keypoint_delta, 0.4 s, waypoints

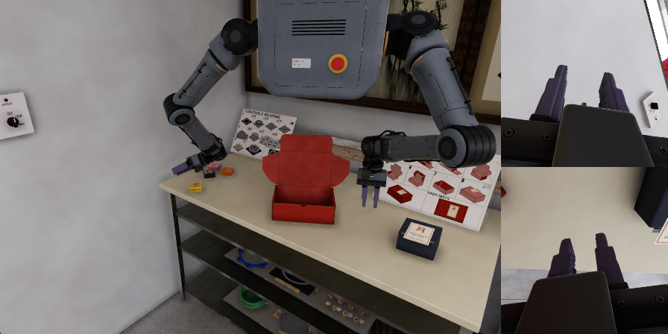R 414 588 1042, 1 99 -12, 93 -5 -37, 27. L -347 604 1393, -91 39 -13, -9 -50 -86, 40. Base. Camera 1533, -1 39 92, 100 2 0

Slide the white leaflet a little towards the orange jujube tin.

R501500500500501500500501500 L502501500500501500500501500 B578424377
